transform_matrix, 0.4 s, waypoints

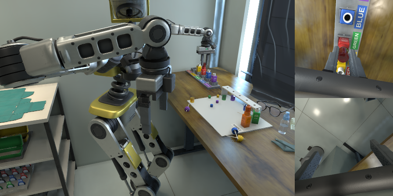R 281 -371 287, 0 0 -100, 0 100 0, 110. L 249 665 118, 0 0 -100, -87 -50 0, 22. Base. Camera 451 -810 569, -36 82 -44, 92 38 -3
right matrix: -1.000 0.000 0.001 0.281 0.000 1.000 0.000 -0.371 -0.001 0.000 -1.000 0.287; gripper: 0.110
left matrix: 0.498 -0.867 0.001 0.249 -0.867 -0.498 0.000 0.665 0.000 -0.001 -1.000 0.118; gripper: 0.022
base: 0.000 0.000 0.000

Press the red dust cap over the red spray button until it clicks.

right matrix: -1.000 0.000 0.001 0.282 0.000 1.000 0.000 -0.370 -0.001 0.000 -1.000 0.287
left matrix: 0.498 -0.867 -0.001 0.246 -0.867 -0.498 0.000 0.667 -0.001 0.001 -1.000 0.105; gripper: 0.000
